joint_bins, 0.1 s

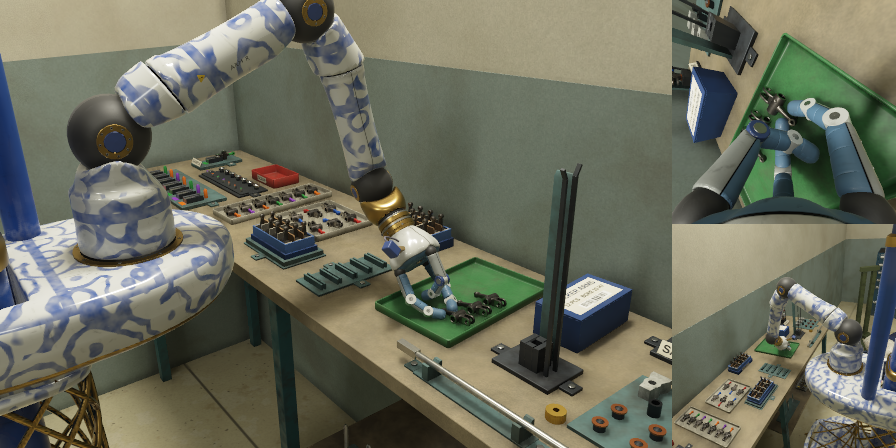R joints 10 58 2 107 -88 48 -22, 489 -243 20, 4 -73 -68, -5 68 -73, 22, tips 0 29 103, 13 6 146, -13 5 146. Torso joints 523. Base. Camera -178 -898 539, 53 77 -37, 81 -58 -4

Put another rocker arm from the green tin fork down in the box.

128 128 128 128 128 128 128 45 128 128 128 128 130 129 127 131 129 128 128 128 128
